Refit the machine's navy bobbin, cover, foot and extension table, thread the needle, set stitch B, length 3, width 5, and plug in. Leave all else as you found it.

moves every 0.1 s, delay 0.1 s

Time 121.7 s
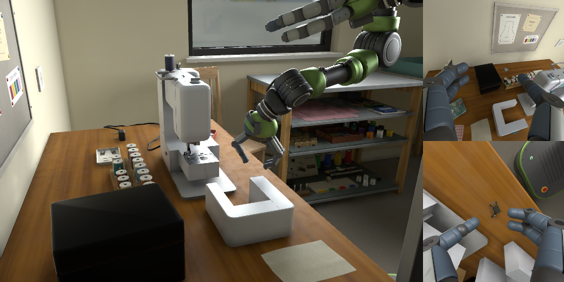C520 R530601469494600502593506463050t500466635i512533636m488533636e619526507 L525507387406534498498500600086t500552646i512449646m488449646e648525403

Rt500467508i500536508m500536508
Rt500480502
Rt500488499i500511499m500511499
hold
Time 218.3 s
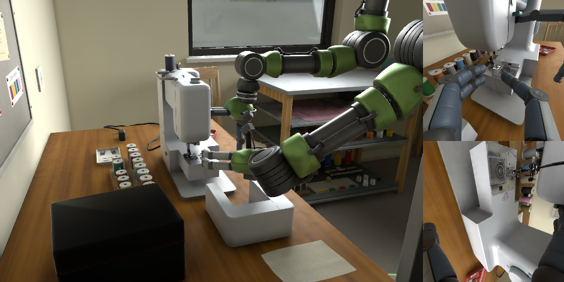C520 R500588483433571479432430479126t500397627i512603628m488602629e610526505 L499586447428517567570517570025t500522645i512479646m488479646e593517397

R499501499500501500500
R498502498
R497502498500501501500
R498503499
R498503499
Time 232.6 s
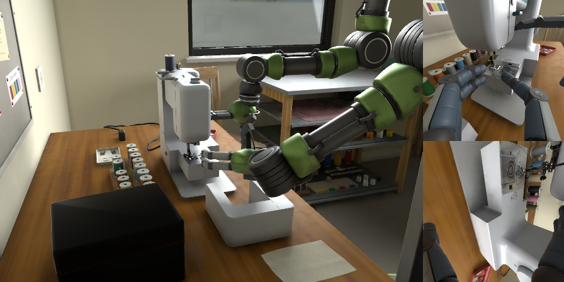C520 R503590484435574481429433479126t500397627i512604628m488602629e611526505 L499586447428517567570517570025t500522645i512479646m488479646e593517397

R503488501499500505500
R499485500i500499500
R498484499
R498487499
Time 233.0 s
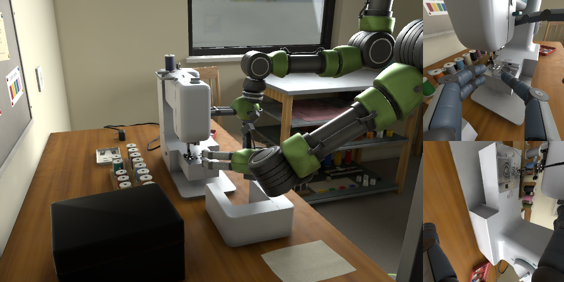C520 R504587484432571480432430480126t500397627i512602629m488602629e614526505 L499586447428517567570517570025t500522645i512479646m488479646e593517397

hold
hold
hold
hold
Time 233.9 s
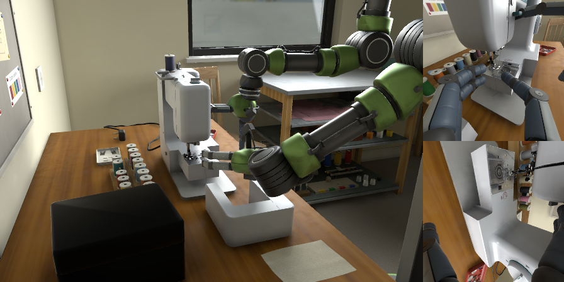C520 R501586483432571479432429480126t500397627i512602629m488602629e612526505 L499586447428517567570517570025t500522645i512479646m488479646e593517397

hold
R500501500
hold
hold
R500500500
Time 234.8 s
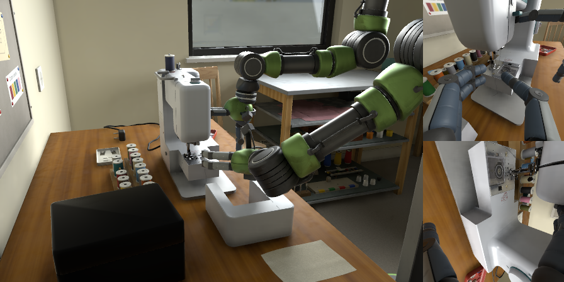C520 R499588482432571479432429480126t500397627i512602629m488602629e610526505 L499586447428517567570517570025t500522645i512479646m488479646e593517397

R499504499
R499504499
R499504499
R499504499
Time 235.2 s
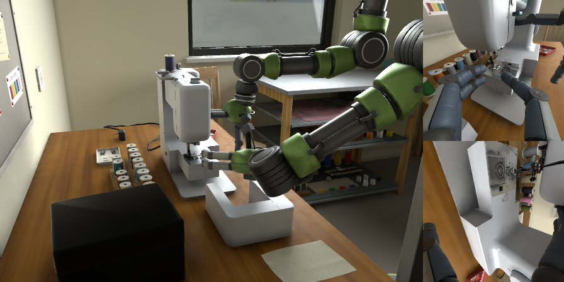C520 R498589482432571480432429480126t500397627i512602629m488602629e609526504 L499586447428517567570517570025t500522645i512479646m488479646e593517397

R499504499
R499504499
R498503499
R498503499
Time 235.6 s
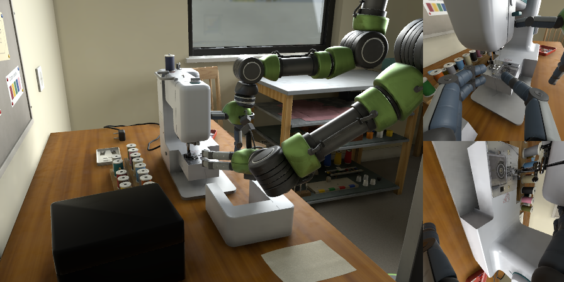C520 R498590482432570479433429481126t500397627i512603628m488602629e608526504 L499585447428517567570517570025t500522645i512479646m488479646e593517397

hold
R499502500501500499500
hold
hold
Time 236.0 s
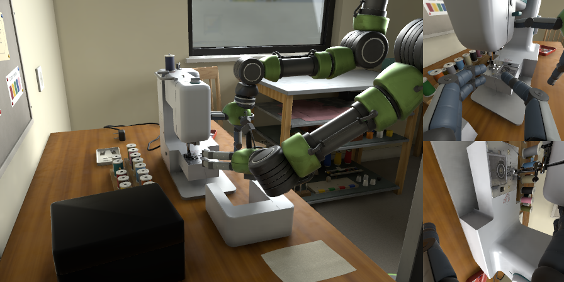C520 R498591482431569479434428481126t500397627i512603628m488602629e608526504 L499585447428517567570517570025t500522645i512479646m488479646e593517397

Ri500498501
hold
R499502499i500498502
R498503499501500497500
R497504498502500496500
R496504498i500496503
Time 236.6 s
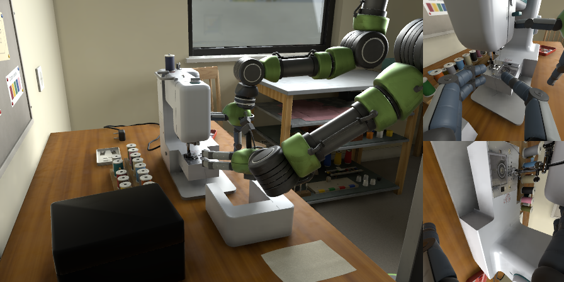C520 R497591482431569479434428480126t500397627i512605626m488602629e608526504 L499585447428517567570517570025t500522645i512479646m488479646e593517397

R495504498502500496500i500495504
R494505498
R500500500500500500500i500494505
Ri500493505
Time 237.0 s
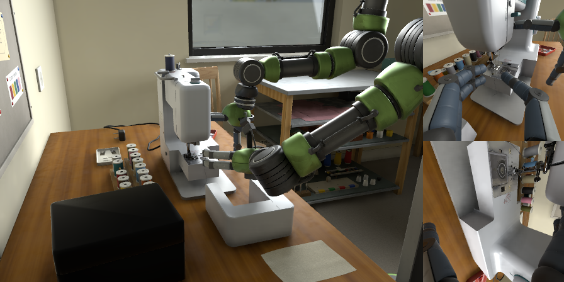C520 R497591482431569479434428480126t500397627i512605626m488602629e608526504 L500585447428517567570517570025t500522645i512479646m488479646e592516397

Ri500493505
hold
hold
hold
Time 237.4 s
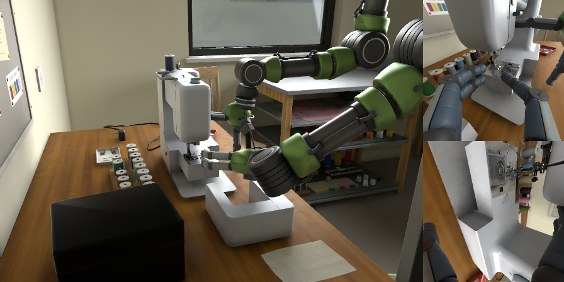C520 R497591482429567479435426481126t500397627i512602629m488602629e609526505 L499586447428517567570517570025t500522645i512479646m488479646e592517397

R504500500503500494500
R507499502504500491500
R511499503504500489500
R514500504504500489500
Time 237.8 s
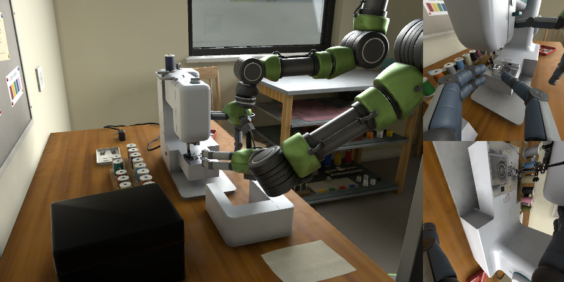C520 R498590482432571480432429480126t500397627i512602629m488602629e609526504 L499585447428517567570517570025t500522645i512479646m488479646e593517397

R515503504504500488500
R512504503504500487500i500499501
R504505501503500489500i500503498
R495504498503500492500
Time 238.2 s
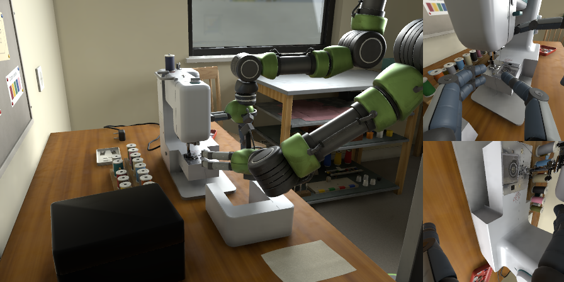C520 R502592483441579483424439477126t500397627i512599631m488602629e607526504 L499586447428517567570517570025t500522645i512479646m488479646e593517397

R489503496i500503498
R487502495501500498500
R490501496
hold
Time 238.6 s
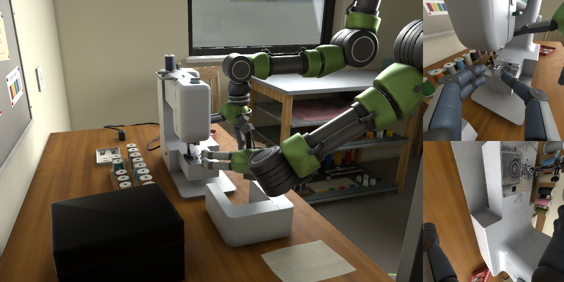C520 R499593482446582484421443476126t500397627i512602629m488602629e601525503 L499586447428517567570517570025t500522645i512479646m488479646e593517397

hold
R500499500
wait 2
R501497500500500501500
R501494500499500502500
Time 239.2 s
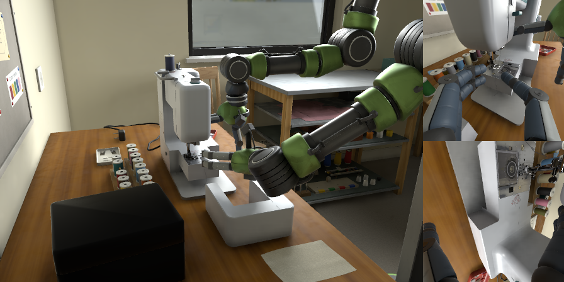C520 R498593482446582484421443476126t500397627i512602629m488602629e599525503 L499586447428517567570517570025t500522645i512479646m488479646e593517397

R501492500
R501491501499500502500
R502491501i500501499
R503491501
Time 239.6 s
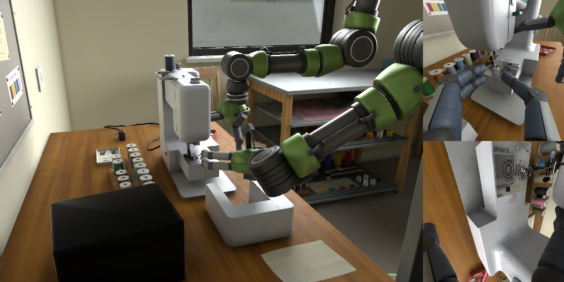C520 R498591482444582484422442477126t500397627i512599631m488602629e600525503 L499586447428517567570517570025t500522645i512479646m488479646e593517397

R504491501i500505496
R504491501i500507494
R504491501i500509492
R504491501i500510491
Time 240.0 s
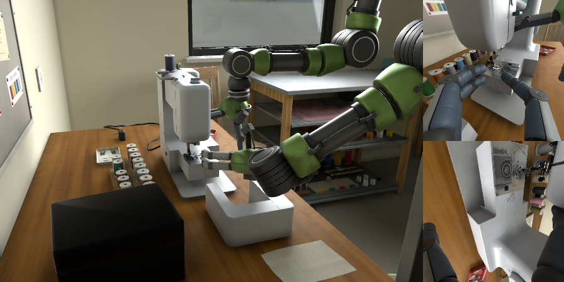C520 R499589483444581484422442476126t500397627i512596634m488602629e601525503 L499586447428517567570517570025t500522645i512479646m488479646e593517397

R504491501i500512490
R503491501i500513489
Ri500508492
Ri500498501
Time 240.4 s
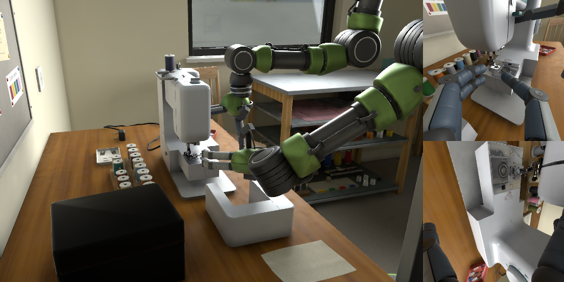C520 R500586483444581483423441477126t500397627i512607625m488602629e603525503 L499586447428517567570517570025t500522645i512479646m488479646e593517397

Ri500496503
Ri500497502
hold
hold
Ri500501499
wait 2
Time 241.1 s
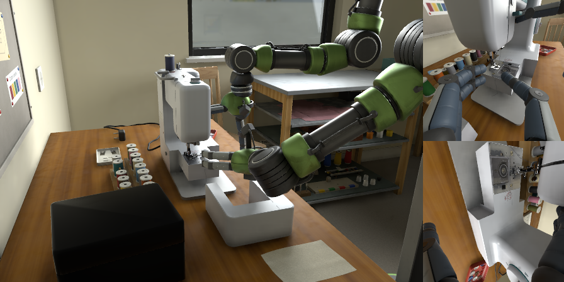C520 R500586483444581483422441477126t500397627i512601630m488602629e603525503 L499586447428517567570517570025t500522645i512479646m488479646e593517397

R508501501 L501499503501496500500
R516502504499500501500 L502499505502492499500
R529501508499500502500 L503500509503486498500
R540499511498501503500 L503500512504482497500
R546493512492503502500 L503500514505479497500
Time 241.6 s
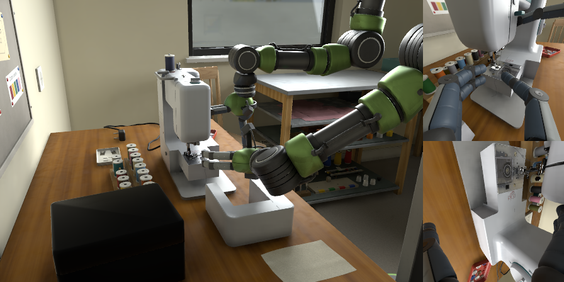C520 R503587483443581483423441477126t500397627i512601630m488602629e607526504 L499586448425517564566516573025t500522645i512479646m488479646e597519398

R546487511484506501500 L503499514506478497500
R540480508472509500500 L500500512505481497500
R534474504463513499500 L498500510505485498500
R529470500456515498500 L493501508504489498500
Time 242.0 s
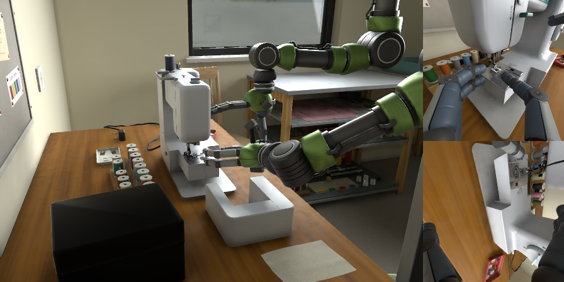C520 R518584487441577475423437490126t500397627i512601630m488602629e623526506 L499586452413517546547509588026t500522645i512479646m488479646e608522401

R526470498453516498500 L491501507504492499500
R521477496451516498500 L489500506503494500500
R516486494451517499500 L488500505503495500500
R509497492450517500500 L488500505503495500500
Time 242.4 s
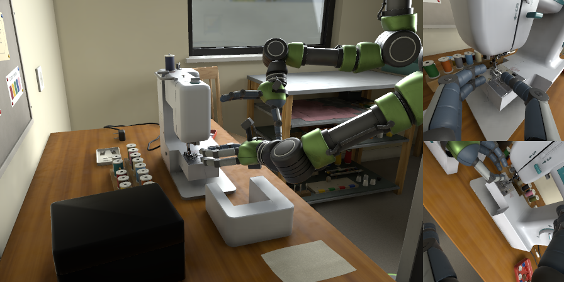C520 R526575486436560452423444532126t500397627i512601630m488602629e633525503 L496586454409517537538505592026t500522645i512479646m488479646e607522403

R504506491451517500500 L488500505503496500500
R501511491453517500500 L488500505503496499500
R499513491456516500500 L489500505502496500500
R500512493463514500500
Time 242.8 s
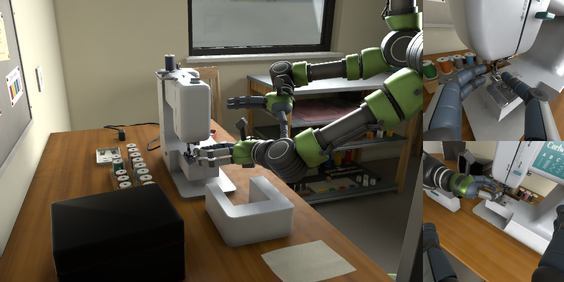C520 R528575483426531440432471568126t500397627i512601630m488602629e634525500 L492586456407516533534502594026t500522645i512479646m488479646e601520405

R500510494471511500500 L497499502501499500500
R501506497482507500500
R501503498 L501499499
hold
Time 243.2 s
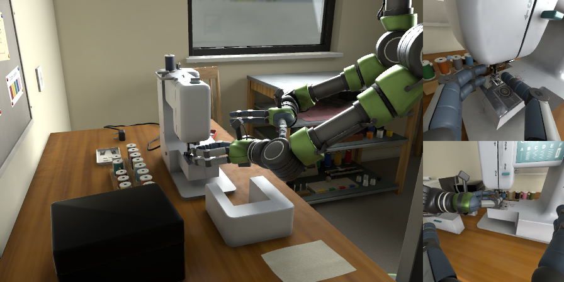C520 R527578481419510443442498582126t500397627i512601630m488602629e630525501 L490586457406515531532500595026t500522645i512479646m488479646e598519407

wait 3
L501499500
hold
hold
Rt500501501i500501500m500499501
Rt500508506i500494505m500492506
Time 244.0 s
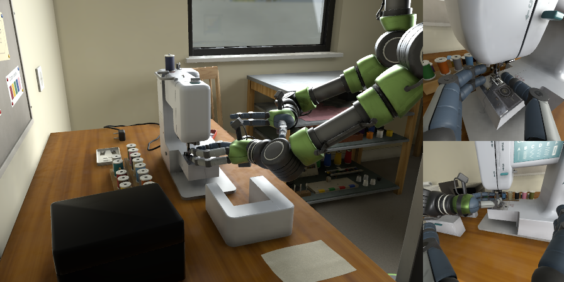C520 R527578481418509443443500582126t500397627i512601629m488602629e630525501 L490587457406515531532500595026t500522645i512479646m488479646e598518407

Rt500518513i500483512m500482513
Rt500524516i500476516m500476516
Rt500520512i500479512m500479512
hold
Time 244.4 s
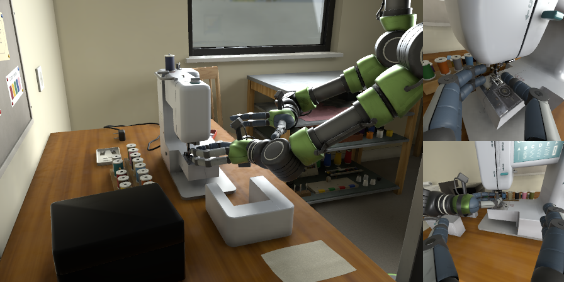C520 R527579481418509443443500582126t500416641i512584642m488584642e630525501 L490587457406515531532500595026t500522645i512479646m488479646e598518407

hold
Rt500502501
hold
Rt500510500i500491500m500491500 Lt500495500i500505500m500505500
Rt500513500i500487500m500487500
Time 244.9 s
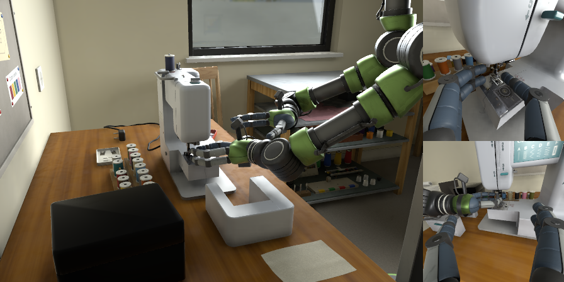C520 R527579481418509443443500582126t500425645i512574646m488574646e630525501 L490587457406515531532500595025t500522645i512479646m488479646e598518407

Rt500512500i500488500m500488500 Lt500495500i500505500m500505500
Rt500511500i500489500m500488500 Lt500495500i500505500m500505500
Rt500512500i500488500m500488500 Lt500495500i500505500m500505500
Rt500512500i500488500m500488500 Lt500495500i500505500m500505500
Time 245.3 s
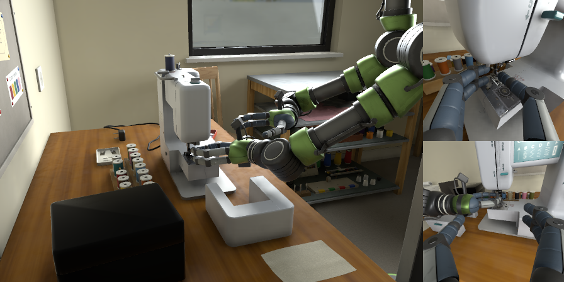C520 R527579481418509443443500582099t500441646i512558647m488557647e630525501 L490587457406516531532500595012t500515645i512486647m488486647e598518407

Rt500511500i500488500m500488500 Lt500495500i500505500m500505500
Rt500512500i500488500m500488500 Lt500495500i500505500m500505500
Rt500512500i500488500m500488500 Lt500495500i500505500m500505500
Rt500512500i500488500m500488500 Lt500495500i500505500m500505500
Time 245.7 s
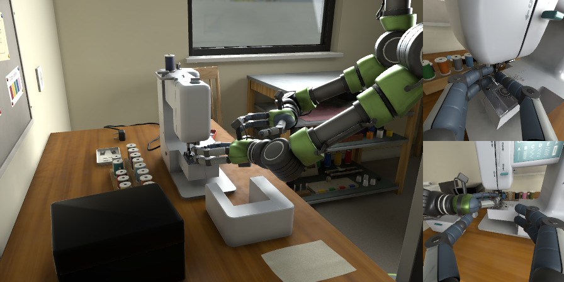C520 R527579481418509443443500582069t500456646i512543647m488542647e630525501 L490587457406515531532500595001t500510646i512491647m488491647e598518407

Rt500512500i500488500m500488500 Lt500498499i500501499m500501499
Rt500512500i500488500m500488500 Lt500495497i500502498m500502498
Rt500512500i500488500m500488500 Lt500492495i500504497m500504497
Rt500512500i500488500m500488500 Lt500492496
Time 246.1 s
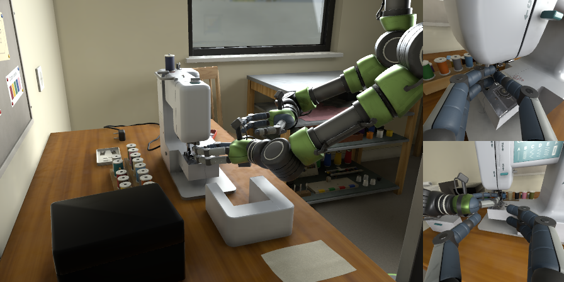C520 R527579481418509443443500582044t500469646i512531647m488530647e630525501 L490586457406515532532500595000t500509646i512494646m488494646e598518407

Rt500503499i500497499m500498499 Li500502499
R501499499t500507498i500495499m500495499 Lm500501500
Rt500502500i500499500m500499500
Rt500505500i500497500m500496500 L501499498500499500500
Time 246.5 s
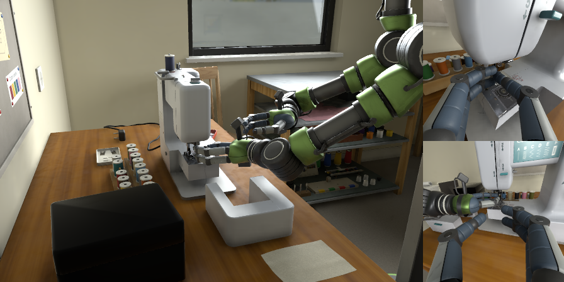C520 R527579481418509443443500582024t500480645i512521646m488521646e630525501 L490586457406515532532500595000t500508645i512497644m488497644e598518407

Rt500506498i500495499m500495499
Rt500501500i500499500m500499500
Rt500502500i500498500m500498500
Rt500497502i500500501m500501501
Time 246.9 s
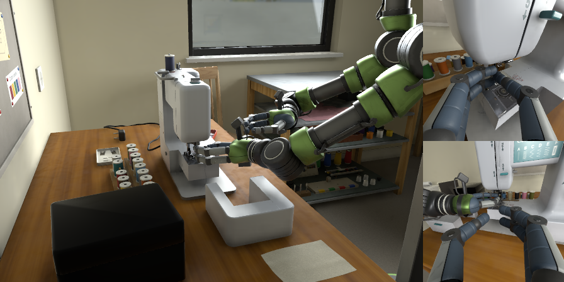C520 R527578481418509443443500582017t500484644i512518646m488517646e630525501 L490586457406516531532500595000t500508645i512497644m488497645e598519407

hold
hold
hold
Rt500499500
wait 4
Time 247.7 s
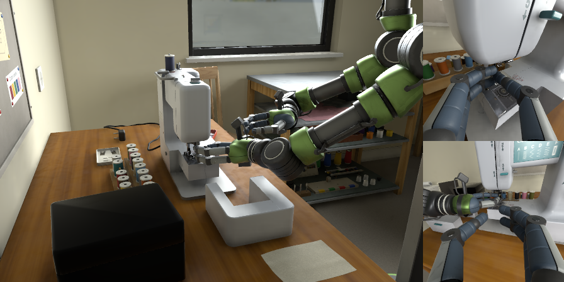C520 R527578481418509443443500582020t500481646i512518647m488518647e630525501 L490586457406516531532500595000t500508645i512497644m488497645e598519407

L504499498499501500500
L507498498499502501500
L510498498498502501500
L510497500498503501500t500500501i500498501m500498501
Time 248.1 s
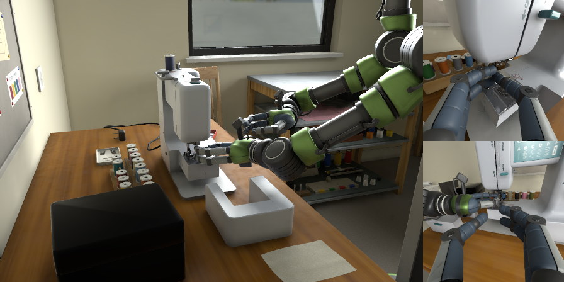C520 R527579481418509443443500582020t500481646i512518647m488518647e630525501 L491587457406516532532501595000t500505644i512496644m488496645e599519406

L511497501497503501500
L511497502497503501500i500499501
L511497502497504501500t500498499i500501500m500501500
L511496502497504501500t500494497i500504499m500504499
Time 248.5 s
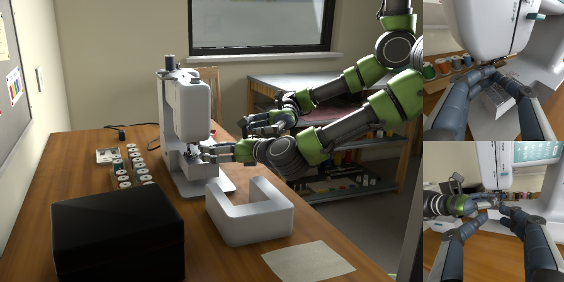C520 R527578481418509443443500582020t500481646i512518647m488518647e630525501 L494586457407516534535504593000t500506645i512495645m488495646e604521405

L509495503497505501500t500493496i500505498m500505498
L509495504496505501500t500494497
L508495505496505502500
L508494505495505502500i500504499
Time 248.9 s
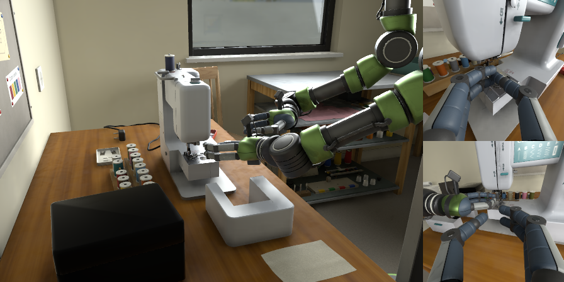C520 R527578481418509443443500582020t500481646i512518647m488518647e630525501 L497585458409516539540508591000t500504644i512496645m488496645e608522404

L509495505495506502500
L509494505495506501500
L509494504496505501500
L509494504497504501500
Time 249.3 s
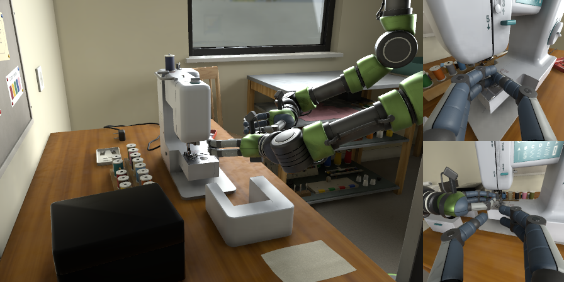C520 R527578481418509443443500582020t500481646i512518647m488518647e630525501 L500583460411517543545513588000t500504644i512496645m488496645e610523403

L509495504498504501500
L509494504498503501500
L510494503
L510494502
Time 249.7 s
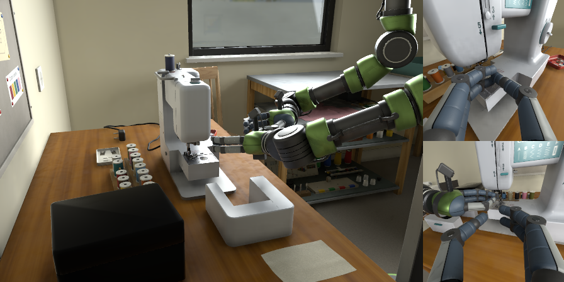C520 R527578481418509443443500582020t500481646i512518647m488518647e630525501 L502582461413517546548516586000t500504644i512496645m488496645e613524402

L511494501
L511494501
L511494501
L511495501
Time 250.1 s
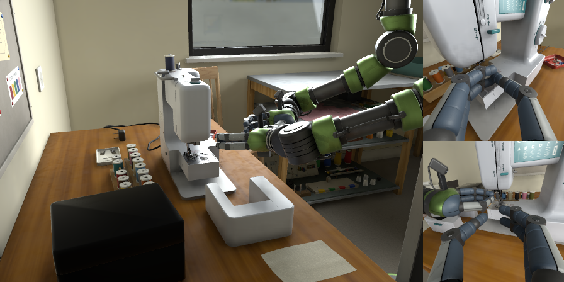C520 R527578481418509443443500582020t500481646i512518647m488518647e630525501 L505580462413517546549517586000t500504644i512496645m488496645e617525402

L511496500
L512497500
L513497500
L513497500
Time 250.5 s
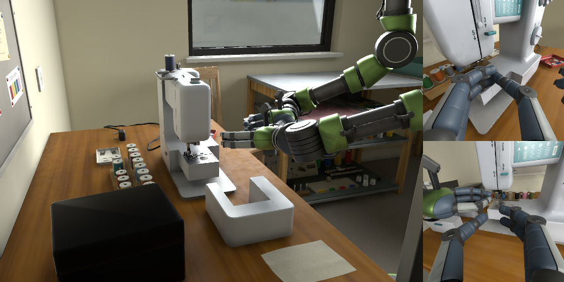C520 R527578481418509443443500582020t500481646i512518647m488518647e630525501 L508579462413517546549517586000t500504644i512496645m488496645e621525401

L514498499
L513497499
L510498499
hold
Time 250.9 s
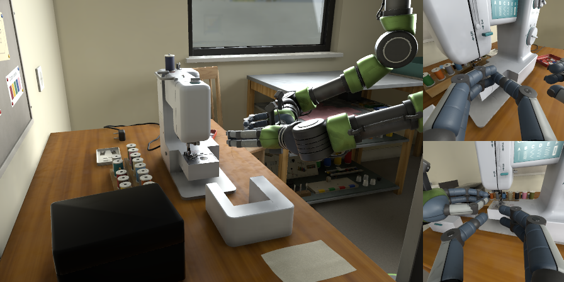C520 R527578481418509443443500582020t500481646i512518647m488518647e630525501 L512578462413517546549517586000t500504644i512496645m488496645e625526400

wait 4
L501499500
hold
hold
R500509495500500501500
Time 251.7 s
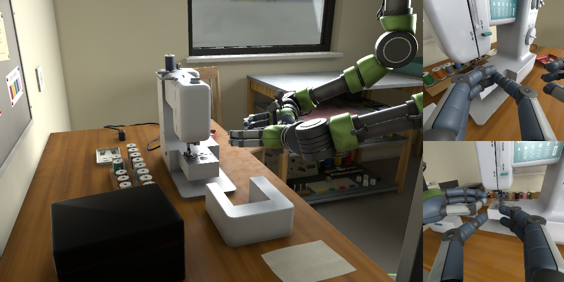C520 R527578481418509443443500582020t500481646i512518647m488518647e630525501 L513578462413517546549517586000t500504644i512496645m488496645e627526399

R498517490
R496523483499500502500
R493522478499500502500
R492518474499500502500
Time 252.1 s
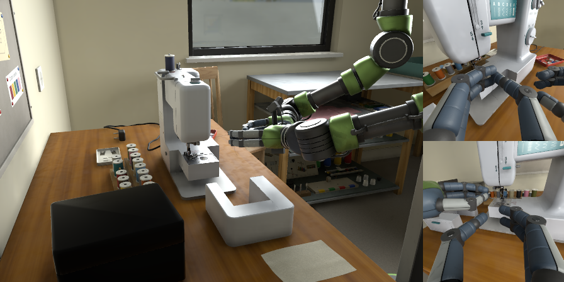C520 R526583478418507443443500582020t500481646i512518647m488518647e627526503 L513578462413517546549517586000t500504644i512496645m488496645e627526399

R491513474499500502500
R494508480
hold
hold
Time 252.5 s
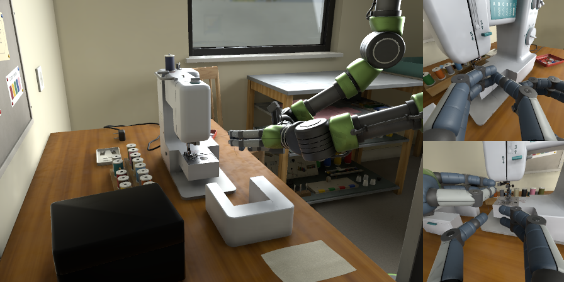C520 R523588470418505443443500582020t500481646i512518647m488518647e622526505 L513578462413517546549517586000t500504644i512496645m488496645e627526399

hold
hold
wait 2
R498500495
R495501490
